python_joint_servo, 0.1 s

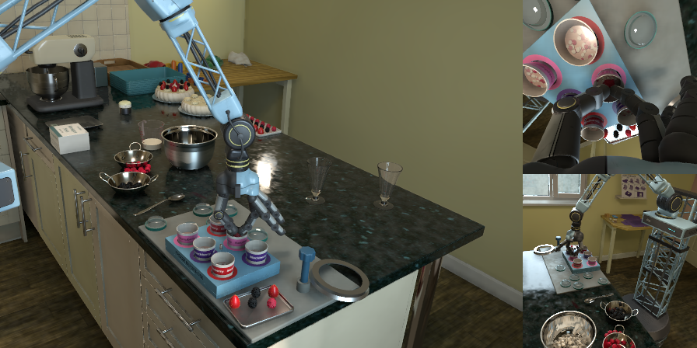R joints 10 52 -16 103 24 27 8, 674 -259 103, 1 -4 -100, 65 -76 4, 0, tips 0 -12 176, 30 118 162, 0 9 178, -30 115 165. Torso joints 762. Camera -228 -998 782, 73 55 -41, 61 -79 5
arm.servo_j([0.182, 0.911, -0.272, 1.791, 0.419, 0.466, 0.141])
arm.gripper.move(0.000)
arm.move_thumb(0.000, -0.012, 0.176)
arm.move_index(0.030, 0.118, 0.162)
arm.move_middle(0.000, 0.009, 0.178)
arm.move_ring(-0.030, 0.115, 0.165)
torso.move(0.762)

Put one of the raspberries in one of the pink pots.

arm.servo_j([0.179, 0.901, -0.275, 1.795, 0.416, 0.474, 0.143])
arm.move_thumb(0.000, -0.010, 0.175)
arm.move_index(0.030, 0.118, 0.163)
arm.move_middle(0.000, 0.006, 0.177)
arm.move_ring(-0.030, 0.120, 0.160)
